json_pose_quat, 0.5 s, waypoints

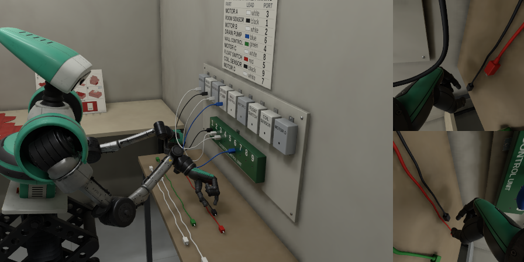R 569 -129 809, -4 -70 -71, 100 -6 0, 11, tips 15 28 124, 16 65 125, 6 44 75, -10 40 66, -21 39 59. L 586 425 810, -1 70 -71, -100 -1 1, 12, tips 15 -28 124, 15 -66 125, 7 -43 74, -10 -40 66, -21 -39 60. Base. Camera 143 -1232 1522, 30 89 -34, 95 -32 1
{"right": {"position": [0.569, -0.129, 0.809], "rotation": [0.261, 0.675, 0.633, -0.276], "gripper": 0.011, "thumb": [0.015, 0.028, 0.124], "index": [0.016, 0.065, 0.125], "middle": [0.006, 0.044, 0.075], "ring": [-0.010, 0.040, 0.066], "little": [-0.021, 0.039, 0.059]}, "left": {"position": [0.586, 0.425, 0.810], "rotation": [0.265, -0.655, 0.653, 0.273], "gripper": 0.012, "thumb": [0.015, -0.028, 0.124], "index": [0.015, -0.066, 0.125], "middle": [0.007, -0.043, 0.074], "ring": [-0.010, -0.040, 0.066], "little": [-0.021, -0.039, 0.060]}, "base": [0.000, 0.000, 0.000]}

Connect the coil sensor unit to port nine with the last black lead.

{"right": {"position": [0.586, -0.130, 0.807], "rotation": [0.258, 0.680, 0.627, -0.278], "gripper": 0.010, "index": [0.015, 0.064, 0.125]}, "left": {"position": [0.603, 0.423, 0.808], "rotation": [0.267, -0.653, 0.655, 0.271], "little": [-0.021, -0.040, 0.059]}, "base": [0.000, 0.000, -0.001]}
